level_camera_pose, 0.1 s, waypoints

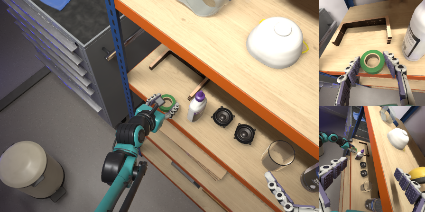R 252 540 162, -26 52 82, 82 -32 47, 116. L 25 961 479, 41 59 70, 86 0 -51, 60. Camera 1936, 0 90 44, 100 0 0
R563635290474552582582468547116 L506740370541559570586500449060

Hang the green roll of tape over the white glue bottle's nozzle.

R563635290474551582582468547116 L506731370541559570586500449046
